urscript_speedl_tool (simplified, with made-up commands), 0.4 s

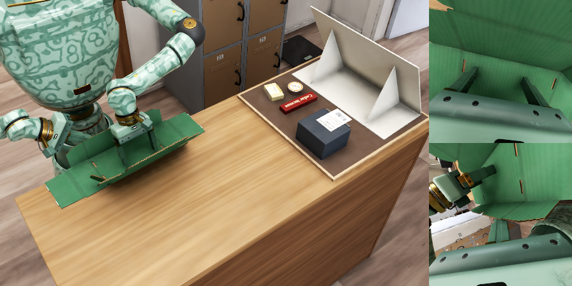R -389 991 963, 72 60 34, -49 79 -36, 0. L -232 1035 940, 16 96 -21, -80 0 -60, 93. Base. Camera 1052, 0 72 69, 100 0 0

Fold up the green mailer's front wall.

right: speedl(in_tool([0.091, 0.018, 0.030, -0.13, -0.01, -0.02]), a=5)
right: rq_move(255)
left: speedl(in_tool([0.000, 0.000, 0.000, 0.00, 0.00, 0.00]), a=5)
left: rq_move(38)
set_base([0.000, 0.000, 0.000])
